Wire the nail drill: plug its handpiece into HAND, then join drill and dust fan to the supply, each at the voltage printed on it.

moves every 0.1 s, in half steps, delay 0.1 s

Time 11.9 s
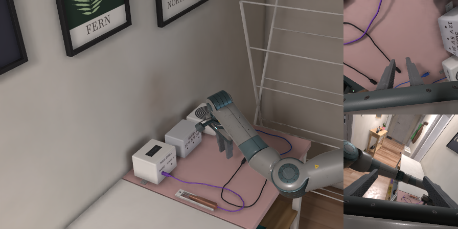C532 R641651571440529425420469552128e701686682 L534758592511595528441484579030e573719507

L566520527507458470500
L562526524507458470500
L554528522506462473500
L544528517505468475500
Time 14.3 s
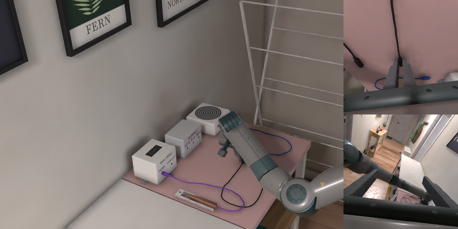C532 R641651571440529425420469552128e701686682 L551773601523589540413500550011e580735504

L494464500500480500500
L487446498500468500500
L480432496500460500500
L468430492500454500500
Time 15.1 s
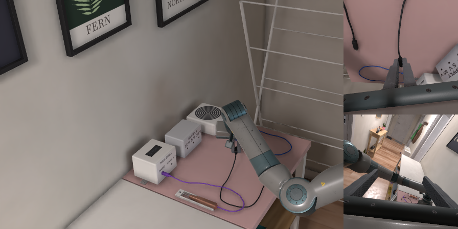C532 R641651571440529425420469552128e701686682 L541759598507589546401500514011e578731501

L421496469501450502500
L420500467501450502500
L420504467500450500500
L420504467501450502500
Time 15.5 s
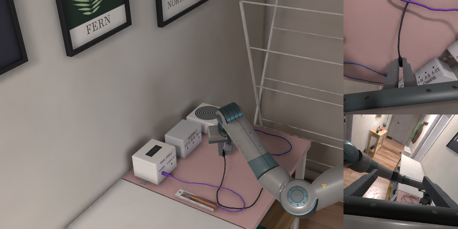C532 R641651571440529425420469552128e701686682 L528758594494588546401500487011e578730498

L420504467501450502500
L420502467501448502500
L422502467500450500500
L420504467498450501500
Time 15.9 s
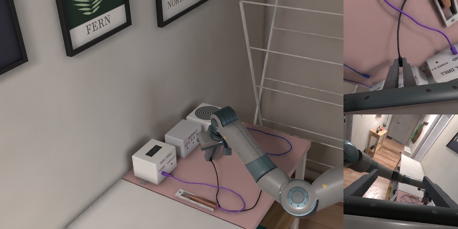C532 R641651571440529425420469552128e701686682 L515760589481588543408500460011e577730497

L421506471498450501500
L422510479499450503500
L425512489501452502500
L429516500501454502500
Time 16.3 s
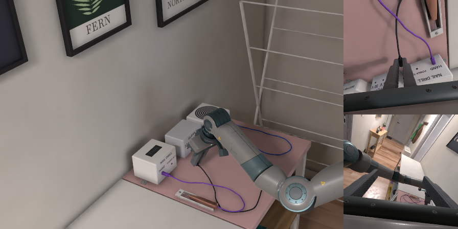C532 R641651571440529425420469552128e701686682 L502761584471589536423500437011e577729500

L434518509501456502500
L444518516499460503500
L457516516499466503500
L473508513
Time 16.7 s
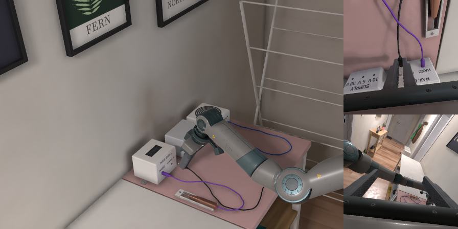C532 R640651571440529425420469552128e701686682 L492765586463589528439500420011e576727508

hold
hold
L503498501500498500500
hold
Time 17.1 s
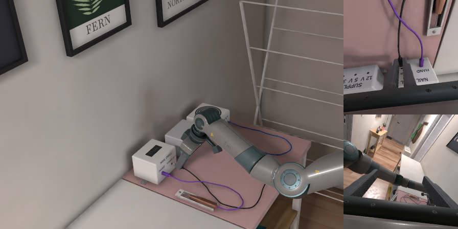C532 R641651571440529425420469552128e701686682 L489766587461588525445500416011e576726513

hold
L499496503
L496496506
L492496509
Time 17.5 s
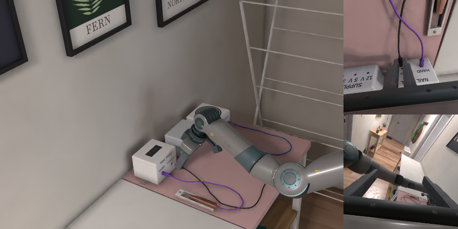C532 R641651571440529425420469552128e701686682 L489766587461588525446500416011e576726514

L489498510
L485498513
L481496513
L478494516501500502500
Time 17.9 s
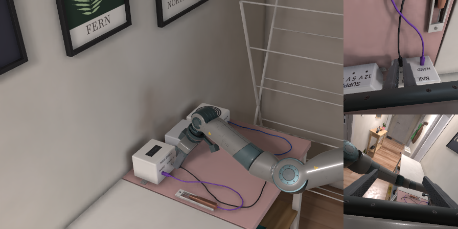C532 R641651571440529425420469552128e701686682 L487766589461589525445500416011e576725516

L475494519
L476494516
hold
hold
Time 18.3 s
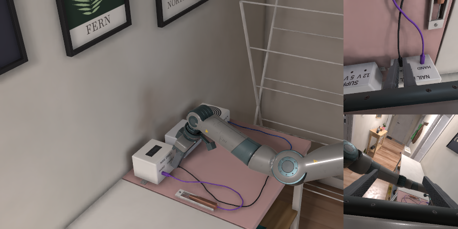C532 R641651570440529425420468552128e701686682 L485766589463590524445500416011e575721521

L483494512
hold
hold
L490494508
L497494503
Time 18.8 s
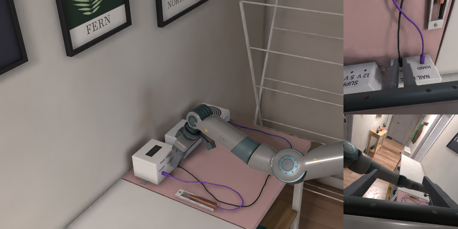C532 R641651571440529425420469552128e701686682 L485766589464590523445500416011e575720522

L501494502
L503494501
L503494501
L503494501503500503519
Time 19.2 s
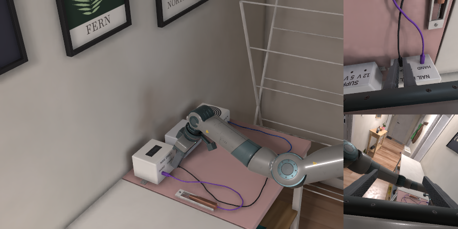C532 R640651571440529425420469552128e701686682 L485766589462589524445499416011e575723520

hold
L503496501
hold
L504494499
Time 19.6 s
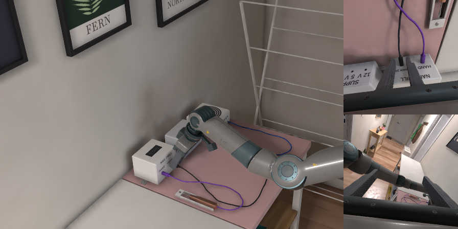C532 R640651571440529425420469552128e701686682 L485766590461589525445500416030e575723519

L509482495
L516466493
L532446488500502500500
L549436484500508500500e495498458
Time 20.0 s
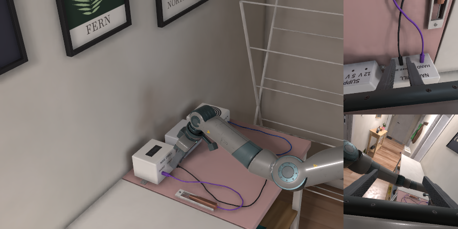C532 R641651571440529425420469552128e701686682 L486764589461588525446500416030e575723518

L568444484500520500500
L584462487498534501500
L596482490497544499500
L601492492499550498500
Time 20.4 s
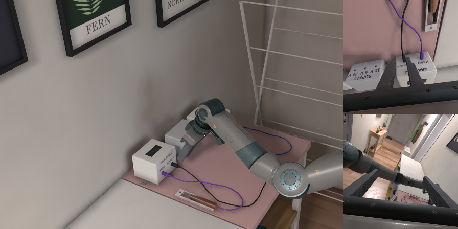C532 R641651571440529425420469552128e701686682 L493756587462588528441500419030e575724509

L604498496499552498500
L602500496499554498500
L604502496499554498500
L603502494499554498500
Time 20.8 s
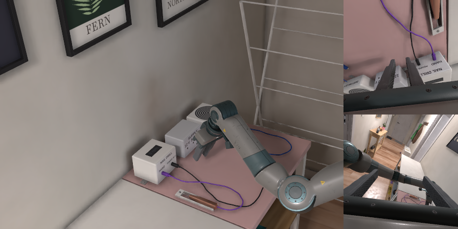C532 R641651571440529425420469552128e701686682 L508755586470588536422499437030e576728498

L605500493499554498500
L605500493499552498500
L605500493499552498500
L603500494497552499500
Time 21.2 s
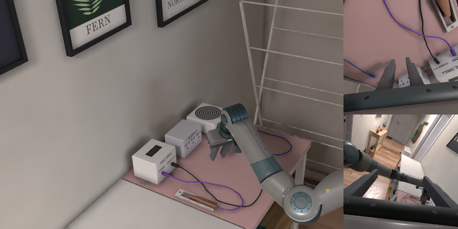C532 R641651571440529425420469552128e701686682 L526756585483589543406499466030e578730490

L604502491497554499500
L604502491497554499500
L604506489499554498500
L603506492499552498500
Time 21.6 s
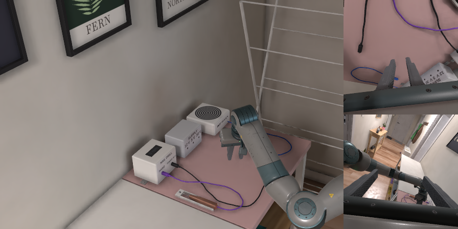C532 R641651571440529425420469552128e701686682 L542756584496589545400498494030e580731485

L602512490499552498500
L602518490499552498500
L597526489499552498500
L591534489499550498500
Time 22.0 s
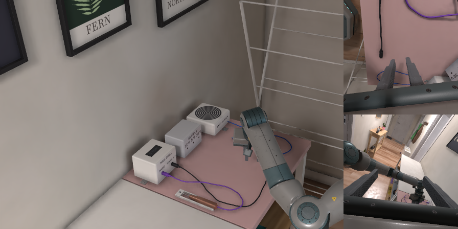C532 R641651571440529425420469552128e701686682 L558758582509590544402499522030e581732481

L575536490499544498500
L556534492500536500500
L537522496
L520510498500512500500
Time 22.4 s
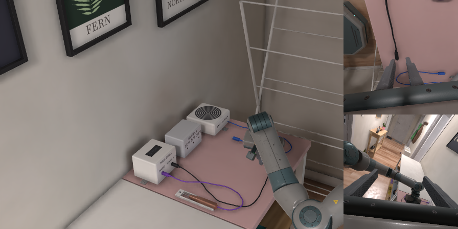C532 R641651571440529425420469552128e701686682 L569763581519590540410500543030e583735480

hold
hold
hold
hold
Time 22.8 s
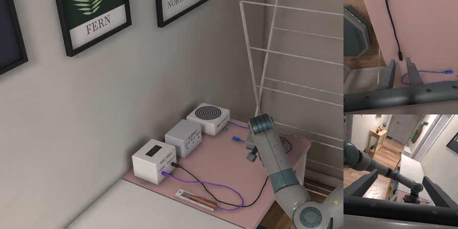C532 R641651571440529425420469552128e701686682 L572765580522590539414500550030e583735479

L504510505500500500489
L506520506
L507530508
L506534506
L506532504
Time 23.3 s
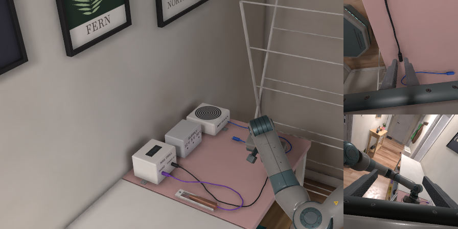C532 R641651571440529425420469552128e701686682 L573768581522590539414500550019e584736480

L505528503
hold
hold
hold
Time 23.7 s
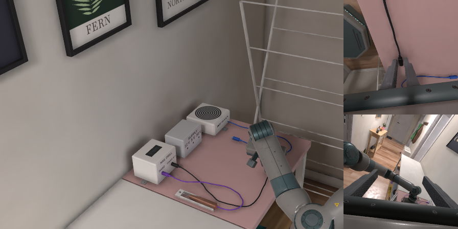C532 R641651571440529425420469552128e701686682 L573773582522590539414500550019e585738480

L503500501498500501481
hold
hold
hold
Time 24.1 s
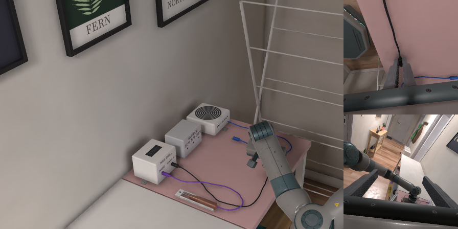C532 R641651571440529425420469552128e701686682 L573773582522590538414500550011e585739480

L502496499500498500500
L499482503500490500500
L494464506500480500500
L485442513500468500500
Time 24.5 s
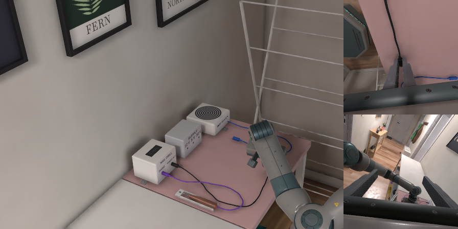C532 R640651571440529425420469552128e701686682 L573773582522590538413500549011e585738480

L478426522500460500500
L465426535500454500500
L454436545501450502500
L442456555501448502500
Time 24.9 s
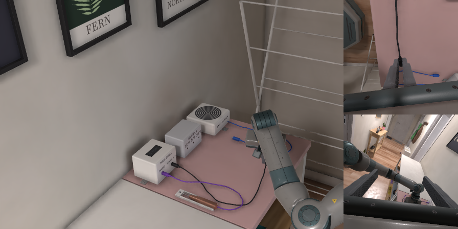C532 R641651571440529425420469552128e701686682 L568762586513590542404500528011e583736482

L434476562501448502500
L429490565501448502500
L427498566501448502500
L427502566501448502500
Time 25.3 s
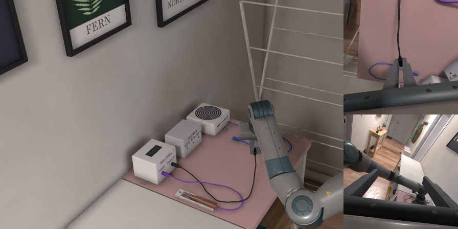C532 R640651571440529425420469552128e701686682 L558758595500590544400500500011e580735492

L427504566501448502500
L427504566501448502500
L427504566501448502500
L428504563501448502500
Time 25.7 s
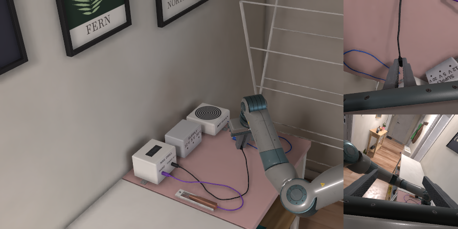C532 R641651571440529425420469552128e701686682 L546759606488590542404500472011e580735504

L428504563501448502500
L427506561501448502500
L427506560501448502500
L430510556499450503500
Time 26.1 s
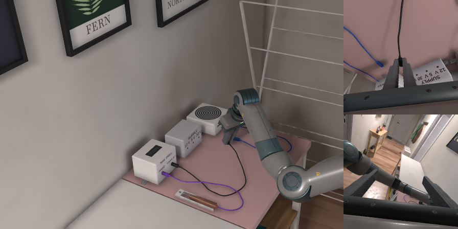C532 R641651571440529425420469552128e701686682 L534761616477590537416501446011e580734518

L435512551499452503500
L436516544499456503500
L441518538501460504500
L449520531501464502500
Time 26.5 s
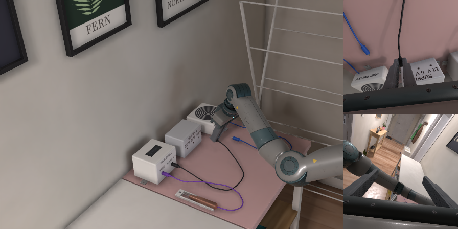C532 R641651571440529425420469552128e701686682 L523763624468590529433500426011e582730532

L459518524501470502500
L473512515501480502500
hold
hold
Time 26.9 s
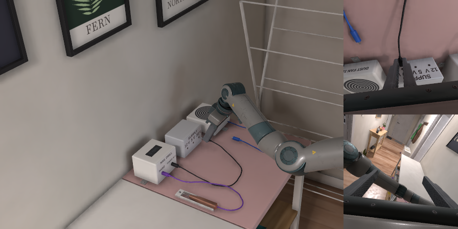C532 R641651571440529425420469552128e701686682 L516766628463590524445500417011e583727541

hold
hold
L499498503
L496496506
L490496509
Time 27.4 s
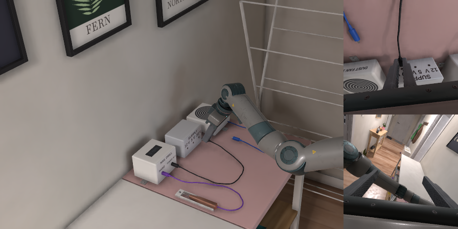C532 R641651571440529425420469552128e701686682 L516766628463590524446500416011e584727542

L487496511
L483496512
L481496513
L474496517
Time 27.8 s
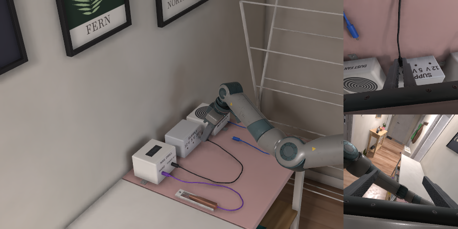C532 R641651571440529425420469552128e701686682 L514766630463590524445500416011e584725544

L472498518
L476498516
hold
hold
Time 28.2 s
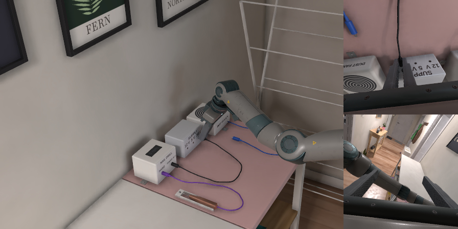C532 R641651570440529425420468552128e701686682 L512766631465591522445500416011e584721548

hold
hold
L481498513
hold
L488498508
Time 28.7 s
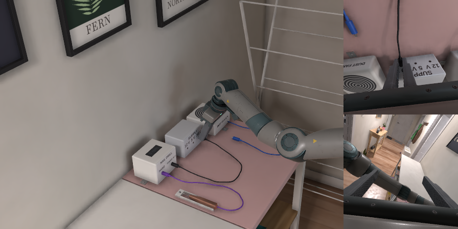C532 R641651571440529425420469552128e701686682 L512766631466591522446500416011e584720549

L495498504
L498498501
L500498500
hold
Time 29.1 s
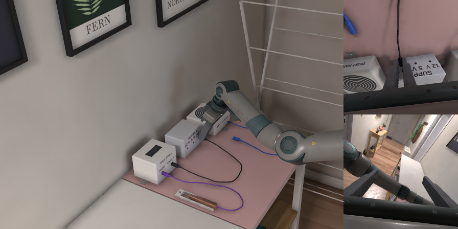C532 R640651571440529425420469552128e701686682 L512766631464591523446499416011e584722548

L501498502503500503519
hold
L504498499501500502500
hold
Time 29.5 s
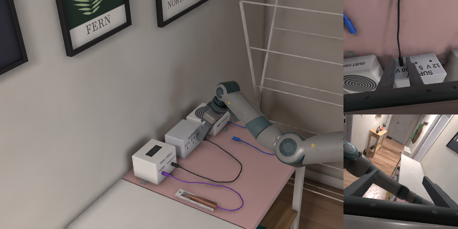C532 R640651571440529425420469552128e701686682 L512766632463590524446500416030e584723547

L503492497
L507482496
L515468493
L532448489
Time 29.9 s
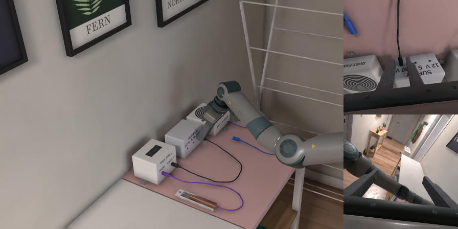C532 R641651571440529425420469552128e701686682 L512765631463590524446500416030e584724546

L554436491
L584446500501502502500
L609468511501504502500
L627496522501506502500
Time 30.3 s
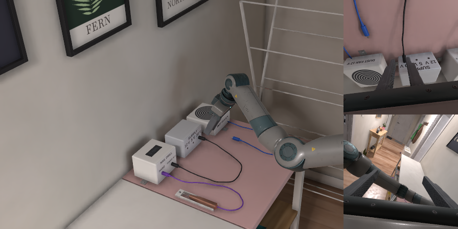C532 R641651571440529425420469552128e701686682 L521756630462589524445500416030e583725543

L631516527501506502500
L622534525
L606544522503504501500
L579544516
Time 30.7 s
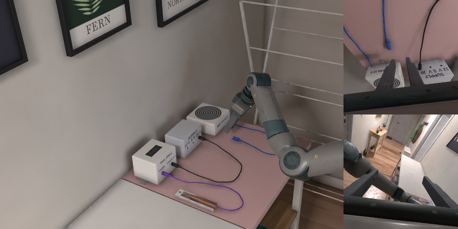C532 R641651571440529425420469552128e701686682 L538758634462589526443499418030e587733542

L554540512
L529524505500502500500
L516512503
hold
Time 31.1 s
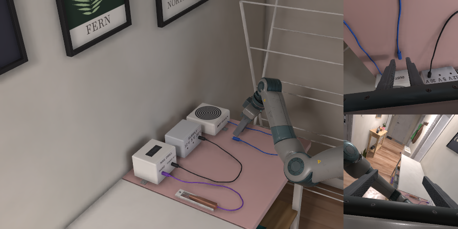C532 R641651571440529425420469552128e701686682 L549765636461588527442500418030e591740542

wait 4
L501498497
hold
hold
L496510501500500500489
L493520504
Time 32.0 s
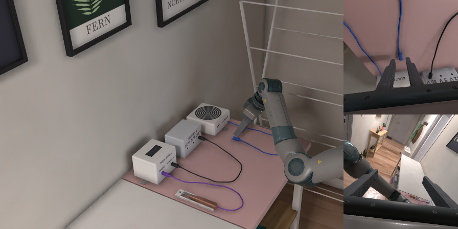C532 R641651571440529425420469552128e701686682 L549765636462588527442500419030e591740542

L491530505
L493532504
L497530503
L498526501
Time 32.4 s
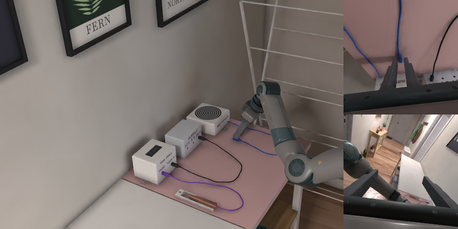C532 R641651571440529425420469552128e701686682 L548769637462588527442500419019e592741542

L500516500
hold
L502502499
L502500499501500502481
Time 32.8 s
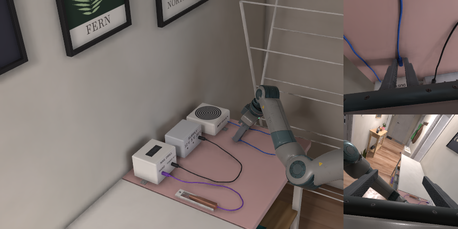C532 R641651571440529425420469552128e701686682 L547773637462588527442500419019e593743542

hold
hold
hold
L502496499
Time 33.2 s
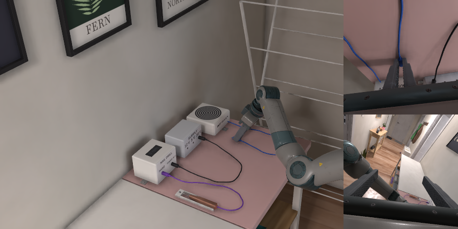C532 R641651571440529425420469552128e701686682 L547773637461588527442499419011e593743541

L499480498
L496462495500498500500e487478504
L486434488
L475418475
L451422453499498498500
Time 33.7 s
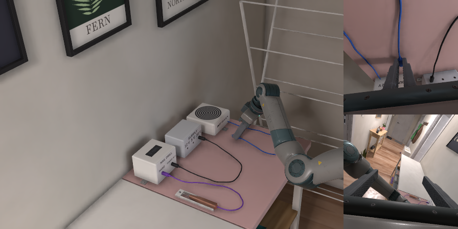C532 R641651571440529425420469552128e701686682 L547769637461588527442499418011e592741541

L428442429
L410468410500496500500
L399490396
L396504393
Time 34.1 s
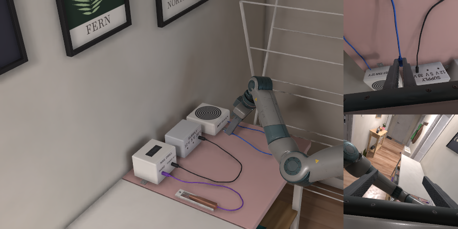C532 R641651571440529425420469552128e701686682 L539759629461588526443499418011e586735536

L396510395500496500500
L403514414
L408516437
L418520468501498502500
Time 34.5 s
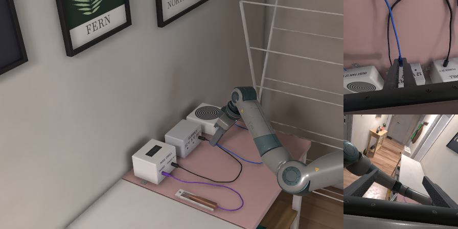C532 R641651571440529425420469552128e701686682 L520760611461588526444500417011e581734524

L428520492
L442520510
L457518516501498502500
L473510513
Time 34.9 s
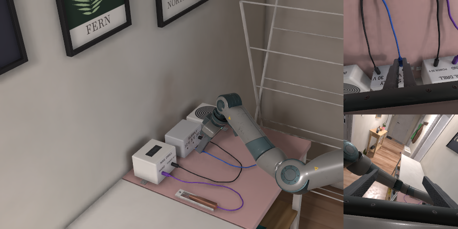C532 R640651571440529425420469552128e701686682 L508764608461588526445500416011e580731524

hold
L497500503
hold
L503498501
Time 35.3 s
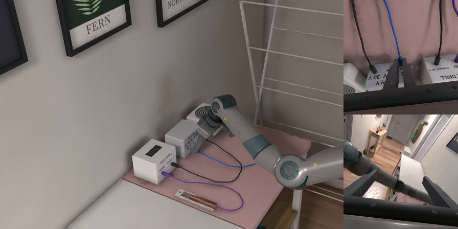C532 R641651571440529425420469552128e701686682 L504766610460588525446500416011e580730527

hold
hold
hold
L504496501
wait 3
L499496504
L496496508
